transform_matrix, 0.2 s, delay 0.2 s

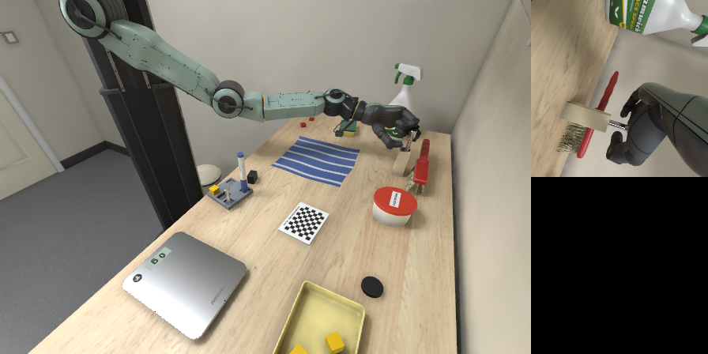R 439 803 113, 93 16 -33, -13 99 10, 20, tips 22 29 129, 23 84 131, 8 52 89, -13 49 80. Camera 947 242 491, -78 18 -61, 26 97 -5
matrix: -0.338 -0.132 0.932 0.439 0.054 0.986 0.159 0.803 -0.940 0.104 -0.326 0.113; gripper: 0.020; thumb: 0.022 0.029 0.129; index: 0.023 0.084 0.131; middle: 0.008 0.052 0.089; ring: -0.013 0.049 0.080

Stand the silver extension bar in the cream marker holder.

matrix: -0.427 -0.147 0.892 0.401 0.041 0.982 0.182 0.797 -0.903 0.114 -0.414 0.137; gripper: 0.028; thumb: 0.022 0.024 0.129; index: 0.022 0.089 0.130; middle: 0.007 0.052 0.089
